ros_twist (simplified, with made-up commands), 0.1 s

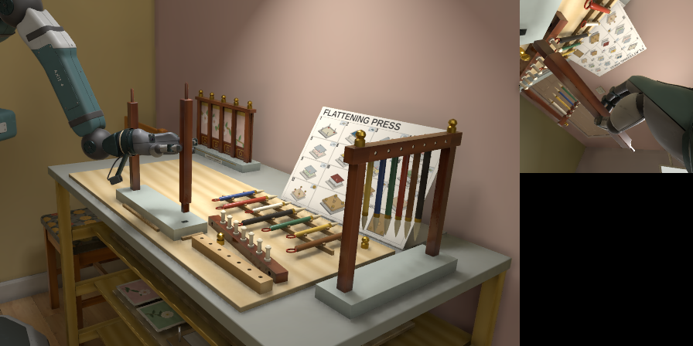R 755 156 213, 91 -37 19, 37 93 0, 15, tips 16 32 124, 24 62 125, 7 62 125. Base. Camera 1394 -695 462, -45 85 -28, 88 48 5

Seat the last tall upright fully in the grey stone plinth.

twist: {linear: {x: 0.002, y: -0.002, z: -0.029}, angular: {x: 0.00, y: 0.00, z: 0.00}}
gripper: {position: 0.001}
thumb: {thumb_x: 0.000, thumb_y: 0.000, thumb_z: 0.000}
index: {index_x: 0.000, index_y: 0.000, index_z: 0.000}
middle: {middle_x: 0.000, middle_y: 0.000, middle_z: 0.000}
cmd_vel: {linear: {x: 0.000, y: 0.000}, angular: {z: 0.00}}
